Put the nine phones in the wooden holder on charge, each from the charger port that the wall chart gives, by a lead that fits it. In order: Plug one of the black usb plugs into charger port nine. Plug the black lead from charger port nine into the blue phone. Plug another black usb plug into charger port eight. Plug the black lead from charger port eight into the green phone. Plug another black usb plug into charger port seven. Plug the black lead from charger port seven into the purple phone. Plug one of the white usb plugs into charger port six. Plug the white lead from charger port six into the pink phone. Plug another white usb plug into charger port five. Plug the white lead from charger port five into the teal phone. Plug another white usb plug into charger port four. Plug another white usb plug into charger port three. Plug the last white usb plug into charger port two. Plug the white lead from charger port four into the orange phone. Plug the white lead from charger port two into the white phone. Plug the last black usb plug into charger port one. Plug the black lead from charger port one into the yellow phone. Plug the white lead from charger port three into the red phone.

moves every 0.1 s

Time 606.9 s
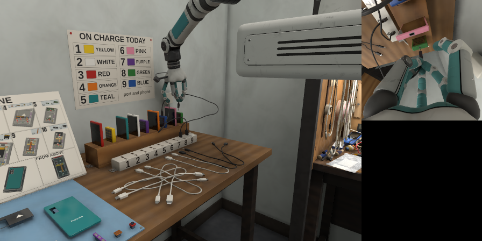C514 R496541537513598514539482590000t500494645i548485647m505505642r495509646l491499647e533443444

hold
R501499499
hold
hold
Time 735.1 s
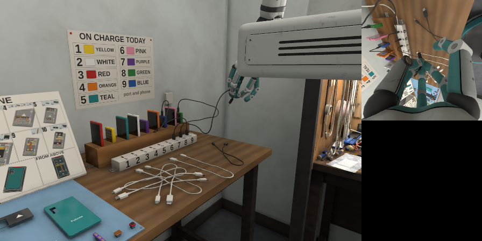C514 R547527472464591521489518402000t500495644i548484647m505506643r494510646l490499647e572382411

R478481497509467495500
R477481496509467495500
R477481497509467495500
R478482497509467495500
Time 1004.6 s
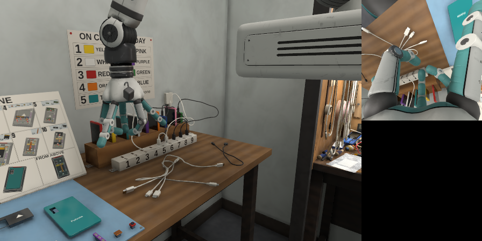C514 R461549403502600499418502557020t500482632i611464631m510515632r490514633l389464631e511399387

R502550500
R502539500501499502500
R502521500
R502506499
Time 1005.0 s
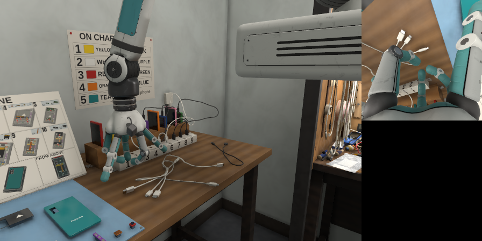C514 R461566403501600500418500557020t500482632i611464631m510515632r490514633l389464631e503411390

hold
R502499500
hold
hold
hold
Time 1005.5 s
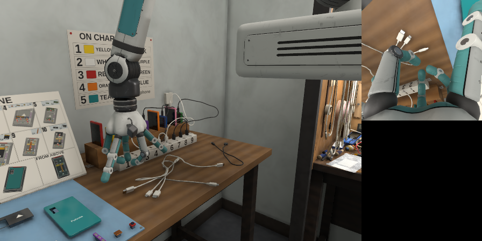C514 R461566403500600500418500557020t500482632i611464631m510515632r490514633l389464631e503411390

R501510501
R502521501
R502526501
R502525501
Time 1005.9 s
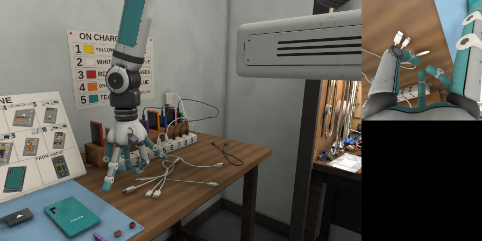C514 R461572403500600500418500557020t500482632i611464631m510515632r490514633l389464631e499417391

R502524501
R502523501
R501520500
R501516500
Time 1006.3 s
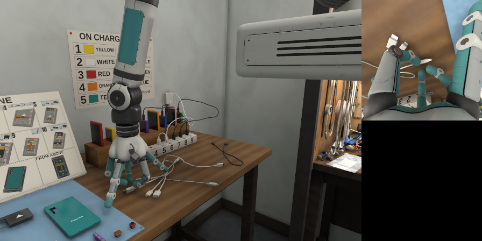C514 R462584404500600500418500557020t500482632i611464631m510515632r490514633l389464631e495425393

R501510500
R502506500
hold
Rl497499497
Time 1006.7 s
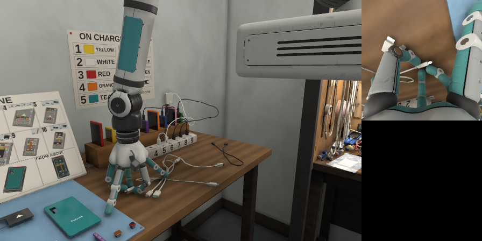C514 R462587404500600501418500557020t500482632i611464631m510515632r490514633l388464630e494428393

hold
Rl497499497
hold
hold
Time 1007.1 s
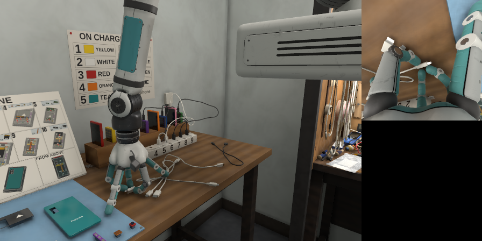C514 R462587404500600501418500557020t500482632i611464631m510515632r490514633l386463628e494428393

Rl499499498
Ri502499498r500499500l500500499
Rt500504500m498497500r502497500l501500500
Rt500505500m498496500r503496500
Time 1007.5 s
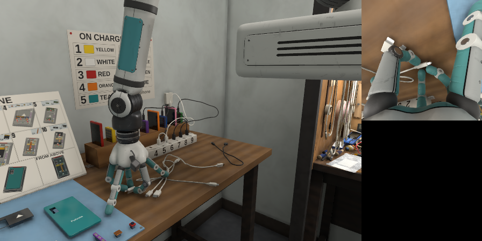C514 R462587404500600501418500557019t500483632i611464631m510514632r490514633l388464630e494428393

Rm497496500r503496500l499500499
Rt500505500m497496500r503496500
Rt500505500m497496500r503496500
Rt500501500m500499500r503496500
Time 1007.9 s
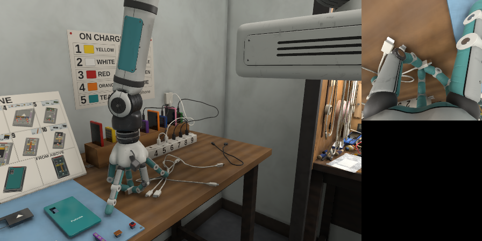C514 R462587404500600501418500557008t500488633i611464631m507511633r493510633l388464630e494428393

Rt500501499m499499499r501499499
R501500500t500503498i501500499m498497498r502498498l499500499
Rt500506496i498501501m496495496r503496496l502500502
Rt500507496i495502504m496494496r504495496l506502505
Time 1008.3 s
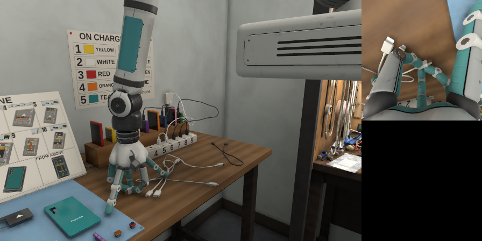C514 R462587404500600501418500557007t500489633i610464632m507510633r493509633l389464631e494428393

Ri493502505l508502507
Ri494502504
Ri495502504l506502505
Ri495501504l507502506
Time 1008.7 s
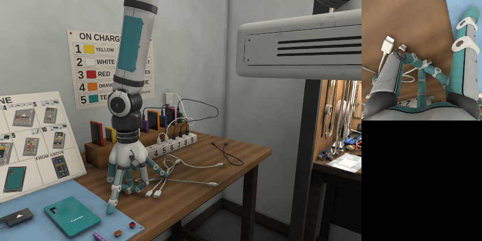C514 R462587404500600500418500557007t500489633i604466636m507510633r494509634l391465633e494428393

Rl508502506
hold
hold
R501501500500500501500
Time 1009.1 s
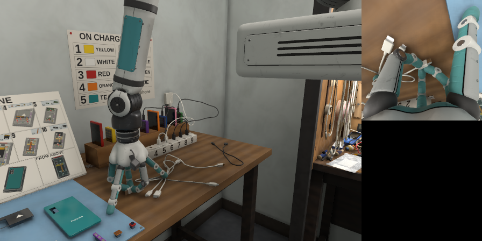C514 R462587404501600500418500557007t500489633i605466636m507510633r494509634l392465633e494428393

R501500500
R501498501
R501496501
R501494500
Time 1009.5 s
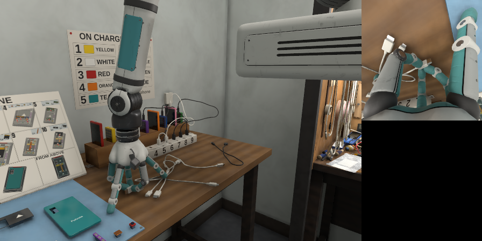C514 R462586404500600500418500557007t500489633i603466638m507510633r494509634l394465635e495427393

R504492499500497501500l506502505
R511491496500491500500i499501501l506502504
R519492493500484500500l506502504
R526495490500477500500l503501502
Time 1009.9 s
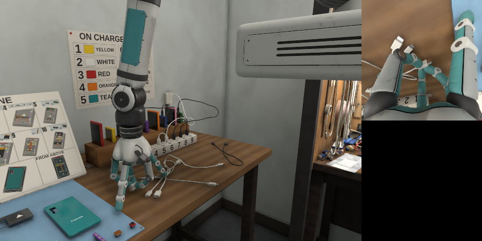C514 R466583402500600500411500546007t500489633i600467640m507510633r494509634l402468641e496423392

R532498489500471500500l504502502
R539499490500465500500
R544499494500461500500
R547499502500459500500l504501502
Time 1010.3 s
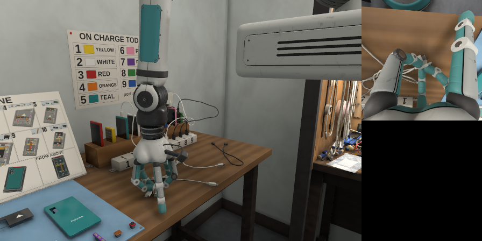C514 R481583398500600500400500498007t500489633i600468640m507510633r494509634l406470643e498419392

R544499509499461500500
R538499512499466500500l504501502
R531501511500471500500
R525504509501477500500
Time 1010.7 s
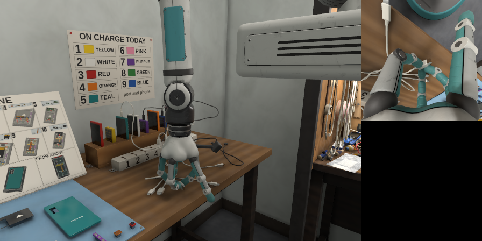C514 R497583402499600499414499449007t500489633i600468640m507510633r494509634l409470644e502418401

R518507506501484499500
R509508503501492499500
R503507501
R501506500
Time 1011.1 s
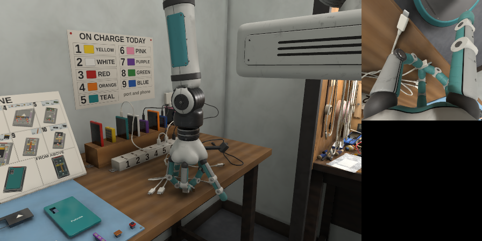C514 R502586404500600501423501436007t500489633i600468640m507510633r494509634l408470644e502421403

hold
R500503500
hold
hold
